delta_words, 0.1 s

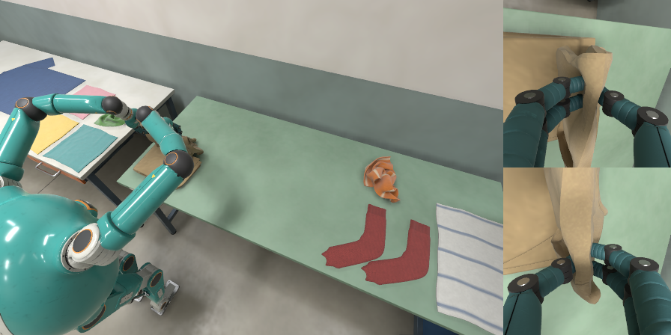R -368 792 770, 17 90 40, 37 -44 82, 3, tips 0 -13 144, 12 8 146, -12 6 146. L -525 795 835, 17 90 40, 35 -43 83, 3, tips 0 14 144, 12 -6 144, -12 -7 145. Base. Camera 1786, -1 81 59, 100 1 0

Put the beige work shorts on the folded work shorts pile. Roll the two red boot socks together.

R left 6 down 13 near 13 tipnear 1 tipleft 1 close 3t500527484i500479489m500477488 L left 6 down 13 near 13 tipnear 1 tipleft 1 close 3t500474486i500519490m500519490 B500500500
